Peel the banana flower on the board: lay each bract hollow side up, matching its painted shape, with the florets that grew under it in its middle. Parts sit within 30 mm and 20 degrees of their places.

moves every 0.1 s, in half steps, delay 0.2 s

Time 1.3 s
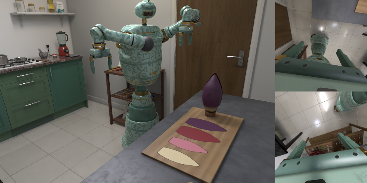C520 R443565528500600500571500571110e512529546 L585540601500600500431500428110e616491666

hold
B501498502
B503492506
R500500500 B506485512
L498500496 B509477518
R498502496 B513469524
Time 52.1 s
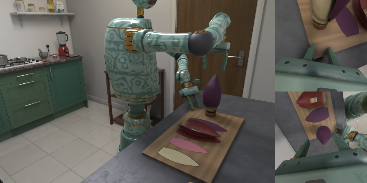C520 R593557483494600493429501571081e556519430 L584623510527576441409501459040e578560611

hold
R502514505499500503500
R505530511495500504500
R509548516493500505500
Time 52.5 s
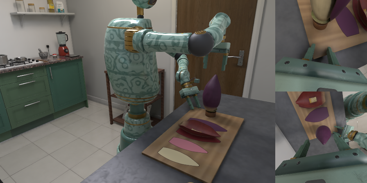C520 R593559484494600493429500571081e557520431 L584623510527576441409501459040e578560611

R511560519492498508500
R509558516494498507500
R504548509497500503500
R502536504
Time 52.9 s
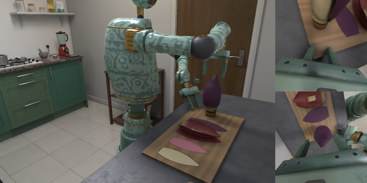C520 R595570487488599488429500570081e560525436 L584623510527576441409501459040e578560611

R500524500
R500510500
hold
hold
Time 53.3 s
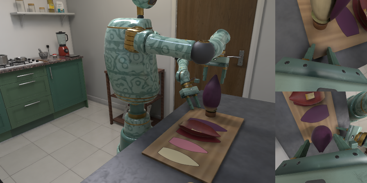C520 R595576488488599488429500570081e560528437 L584623510527576441409501459040e578560611

R500500500500500500460
R500500500500500500460
R500500500500500500460
hold
hold
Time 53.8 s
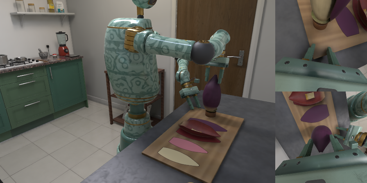C520 R595576488488599488429500570040e560529437 L584623510527576441409501459040e578560611

R500500500500500500497
hold
hold
R497498493505500496506
R491498484510500493500
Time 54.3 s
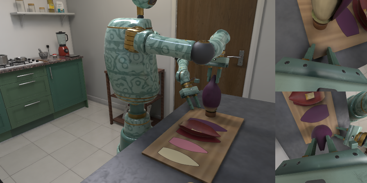C520 R595576488488599488429500570034e560528437 L584623510527576441409501459040e578560611

R484498474515500489500
R483496471518500486500
R488498468518500487500
R494500472516500493500
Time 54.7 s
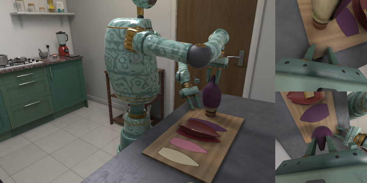C520 R592575483496600498429498570034e552532428 L584623510527576441409501459040e578560611

R502500475514500496500
R508500479511502500500
R505500482510502498500
R500500485507502495500
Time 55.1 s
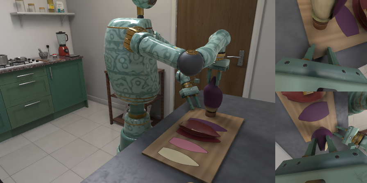C520 R592576478499599511429492570034e545536421 L584623510527576441409501459040e578560611

R488498488499500494500
R476496491489500496500
R475494493484500498500
R481494496484500498500
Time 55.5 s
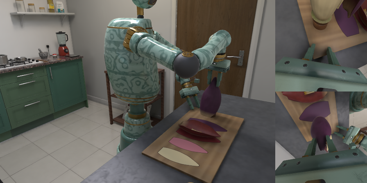C520 R590575475503599510429495570034e541536418 L584623510527576441409501459040e578560611

R489496496
hold
hold
hold
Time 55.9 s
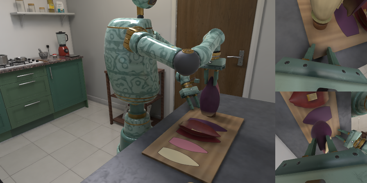C520 R587574474503600503429500570034e541534418 L584623510527576441409501459040e578560611

hold
hold
R501500502
R499500503498500501500
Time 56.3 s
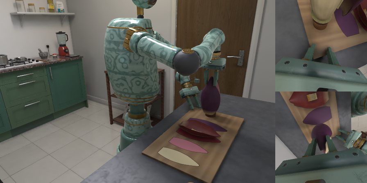C520 R587574474503600503429500570034e541534418 L584623510527576441409501459040e578560611

hold
hold
hold
R494498496502494499508
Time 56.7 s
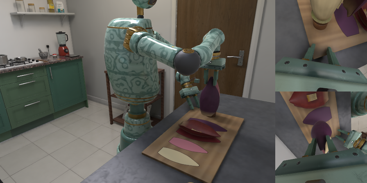C520 R587575475503600502429501570034e542534419 L584623510527576441409501459040e578560611

R486496493503488497500
R475494487507480495500
R464492483508472494500
R462494484510466493500
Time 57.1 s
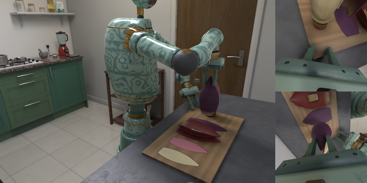C520 R584574473505600505423501564034e537533416 L584623510527576441409501459040e578560611

R467498490509464496500
R475502498507464497500
R481504506505464498500
R484506509505464498500
